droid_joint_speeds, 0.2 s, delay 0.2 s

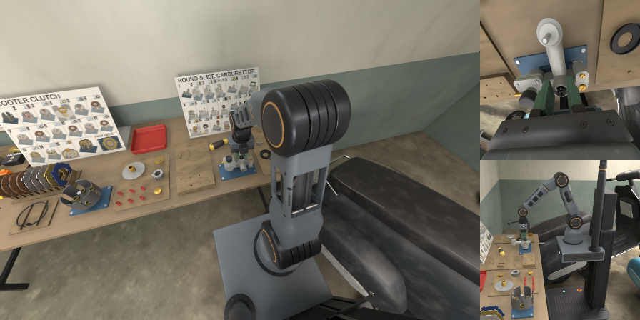R joints -2 14 121 0 45 3, 435 12 92, 0 0 -100, -2 -100 0, 23. Torso joints 459. Base. Head -17 54. Camera 10 145 650, 57 -17 -80, -29 -96 0

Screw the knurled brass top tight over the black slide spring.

[0.01, -0.10, -0.05, 0.00, 0.16, -0.01, 0.50, 0.000, 0.000, 0.000, 0.00, 0.00, 0.00]
